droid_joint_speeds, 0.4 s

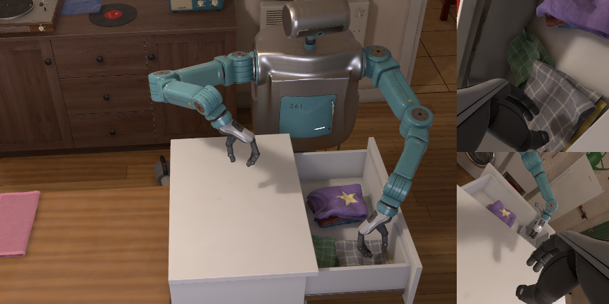R joints 113 63 -81 100 114 -73 -39, 510 -260 338, 17 -4 -98, 27 96 0, 35, tips 15 22 124, 21 72 126, 4 72 125. L joints 89 20 -87 51 93 -54 -69, 687 148 95, 36 26 -90, -6 96 26, 30, tips 15 -25 125, 21 -70 125, 4 -69 125. Torso joints 241. Base. Camera 1958 -341 1600, -76 2 -65, 4 100 -2

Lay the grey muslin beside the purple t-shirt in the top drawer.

[0.00, 0.00, 0.00, 0.00, 0.00, 0.00, 0.00, 0.64, 0.000, 0.000, 0.000, 0.000, 0.000, 0.000, 0.000, 0.000, 0.000, 0.13, 0.10, 0.00, 0.11, 0.16, -0.07, 0.01, 0.69, 0.000, 0.000, 0.000, 0.000, 0.000, 0.000, 0.000, 0.000, 0.000, 0.000, 0.000, 0.000, 0.000]
